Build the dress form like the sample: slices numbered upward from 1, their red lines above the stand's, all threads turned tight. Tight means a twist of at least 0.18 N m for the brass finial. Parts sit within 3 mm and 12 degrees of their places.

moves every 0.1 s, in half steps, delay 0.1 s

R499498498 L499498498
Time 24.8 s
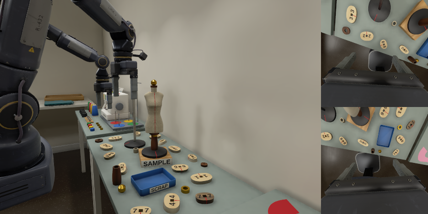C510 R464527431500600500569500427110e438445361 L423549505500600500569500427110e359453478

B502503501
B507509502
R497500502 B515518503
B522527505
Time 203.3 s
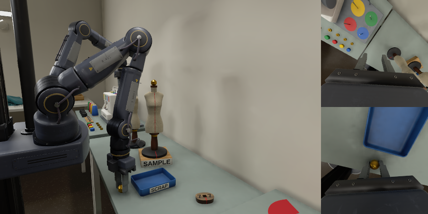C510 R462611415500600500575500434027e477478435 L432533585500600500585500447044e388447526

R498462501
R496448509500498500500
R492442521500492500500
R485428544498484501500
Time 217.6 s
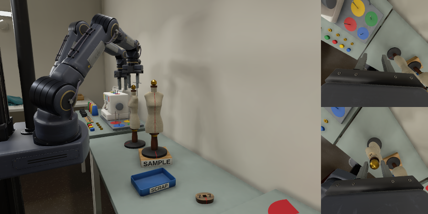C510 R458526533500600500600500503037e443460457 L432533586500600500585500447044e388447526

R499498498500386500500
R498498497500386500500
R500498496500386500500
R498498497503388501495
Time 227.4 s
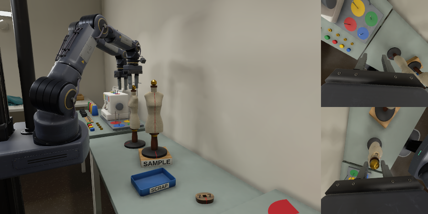C510 R458526533500600500457500410037e430458460 L432533586500600500585500447044e388447526

R501498497500382500500
R498498497500382500500
R498498497500382500500
R500500496500384500500
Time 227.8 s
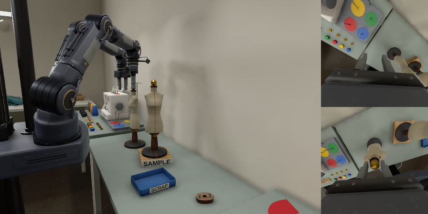C510 R458526533500600500542500409037e436458459 L432533586500600500585500447044e388447526

R499500498501384502500
R499498498500384500500
R501498497500382500500
R498498497500386500500
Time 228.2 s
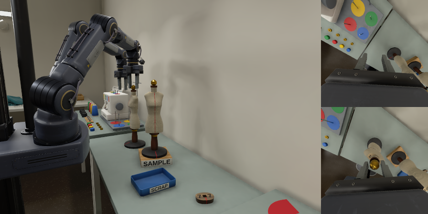C510 R458526534500600500597500474037e441460457 L432533586500600500585500447044e388447526

R498498497500384500500
R498498497500382500500
R501500497500384500500
R501500497502382499500
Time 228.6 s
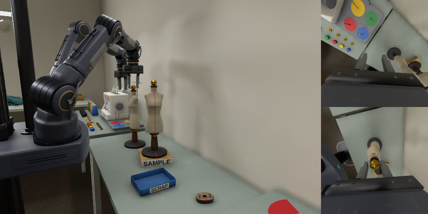C510 R458526533500600500582500557037e446462456 L432533586500600500585500447044e388447526

R500498496502384499500
R498496497500384500495
R498498497500382500500
R499500498500392500500
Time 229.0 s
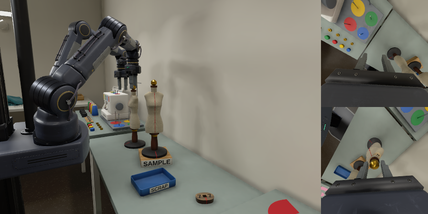C510 R458526533500600500509500600033e451464455 L432533586500600500585500447044e388447526

R499500498500432500500
hold
hold
hold
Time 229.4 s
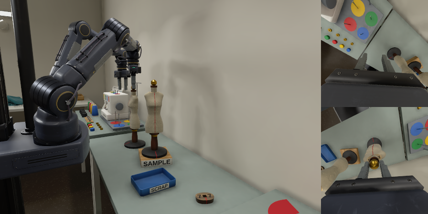C510 R458526534500600500479500598032e452465455 L432533586500600500585500447044e388447526

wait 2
R500498496500504500484
R500498496500514500500
R498498497500552500500
R498498497500592500500
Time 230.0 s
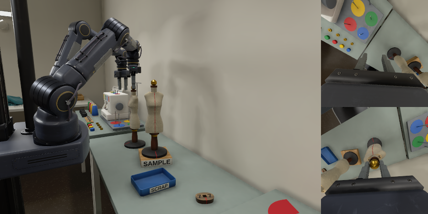C510 R458526533500600500497500600027e451464455 L432533586500600500585500447044e388447526

R498500497500612500500e488492503
R498500497500616500500
R499500498500616500500
R499500498500614500500
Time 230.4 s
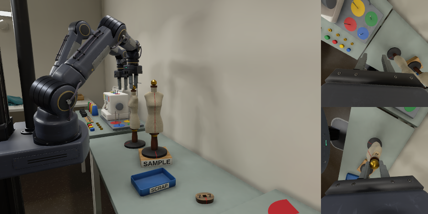C510 R458526533500600500572500569027e448462456 L432533586500600500585500447044e388447526

R499500498500616500500
R499500498500618500500
R499500498500614500500
R499500498500614500500
